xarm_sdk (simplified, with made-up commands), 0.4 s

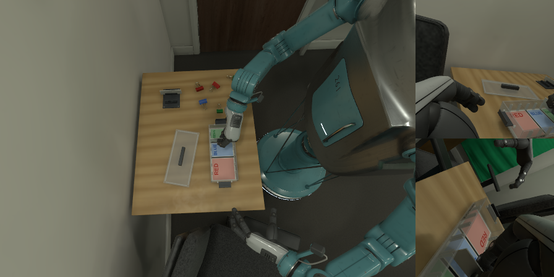R 459 40 44, 37 5 -93, 5 100 7, 0, tips 14 38 124, 21 50 125, 4 52 125. L 378 289 92, 1 -82 -57, -100 -1 0, 96, tips 15 12 123, 21 -106 124, 4 -106 125. Base. Camera 508 278 737, 1 -33 -94, -100 2 -1
right.set_servo_cartesian([459.2, 39.6, 43.7, 175.7, 21.6, 175.8])
right.set_gripper_position(0)
right.move_thumb(14.4, 38.0, 124.3)
right.move_index(20.5, 50.2, 125.4)
right.move_middle(3.7, 52.5, 125.3)
left.set_servo_cartesian([378.1, 289.4, 91.6, 179.7, -54.9, -89.0])
left.set_gripper_position(850)
left.move_thumb(15.1, 11.9, 123.1)
left.move_index(21.2, -105.6, 124.3)
left.move_middle(4.1, -106.2, 125.3)
base.move(0.0, 0.0, 0.0)

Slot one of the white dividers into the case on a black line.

right.set_servo_cartesian([458.9, 39.7, 34.3, 175.7, 21.6, 175.8])
right.move_thumb(15.4, 45.0, 122.3)
right.move_index(20.5, 49.6, 124.4)
right.move_middle(3.7, 51.5, 125.3)
left.set_servo_cartesian([378.1, 289.7, 91.6, 179.7, -54.9, -89.0])
base.move(-0.3, 0.2, 0.0)
